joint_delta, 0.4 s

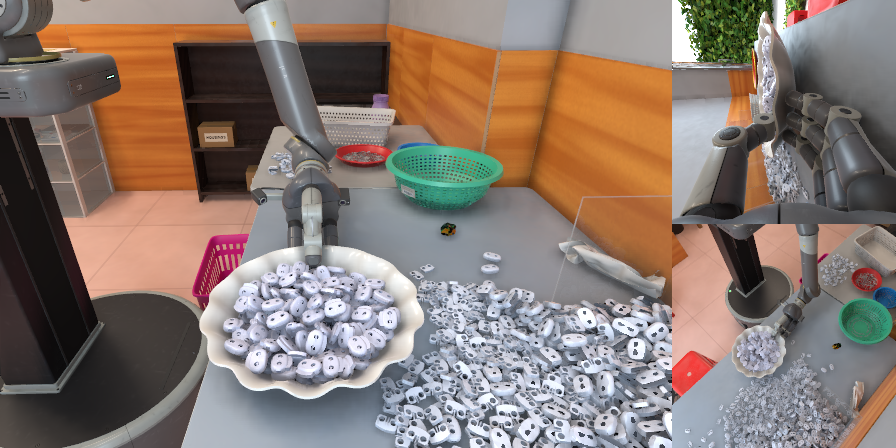R joints -7 71 -15 94 -100 70 -38, 596 -312 52, 3 -95 -30, -1 30 -95, 0, tips 0 -12 177, 30 10 178, 0 12 177, -30 9 179. Torso joints 712. Camera 614 -836 382, 3 89 -46, 100 -3 0

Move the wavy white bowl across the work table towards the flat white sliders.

R559443545530512414495501t500528484i500483493m500489496r500483493
